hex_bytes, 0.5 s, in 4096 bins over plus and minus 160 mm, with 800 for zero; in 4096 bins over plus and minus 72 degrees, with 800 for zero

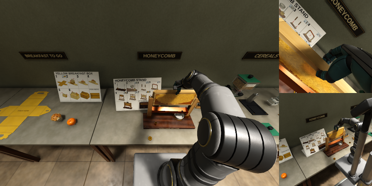R 242 457 470, 0 100 1, 0 -1 100, 22, tips 13 23 104, 19 58 105, 6 58 105. Base. Head 0 45. Camera 784, 0 71 71, 100 0 0

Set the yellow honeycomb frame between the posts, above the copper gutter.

7FE7F8A51800800800EA0800800800800800800800800800800800800800800
